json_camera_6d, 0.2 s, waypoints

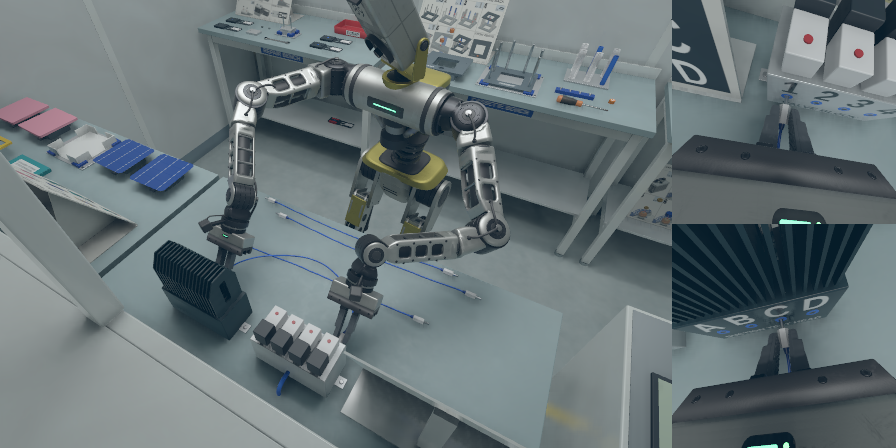R -297 127 981, -29 93 22, -87 -35 35, 14. L 14 253 857, -31 94 18, -87 -35 35, 14. Base. Camera 848, -1 -69 -73
{"right": {"position": [-0.297, 0.127, 0.981], "rotation": [-0.398, 0.087, -0.913, -0.870, -0.351, 0.346], "gripper": 0.014}, "left": {"position": [0.014, 0.253, 0.857], "rotation": [-0.388, 0.046, -0.921, -0.870, -0.349, 0.349], "gripper": 0.014}, "base": [0.000, 0.000, 0.000]}

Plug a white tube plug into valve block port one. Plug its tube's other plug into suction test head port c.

{"right": {"position": [-0.299, 0.130, 0.978], "rotation": [-0.398, 0.084, -0.913, -0.870, -0.351, 0.347], "gripper": 0.000}, "left": {"position": [0.012, 0.256, 0.853], "rotation": [-0.387, 0.044, -0.921, -0.870, -0.349, 0.348], "gripper": 0.000}, "base": [0.000, 0.000, 0.000]}
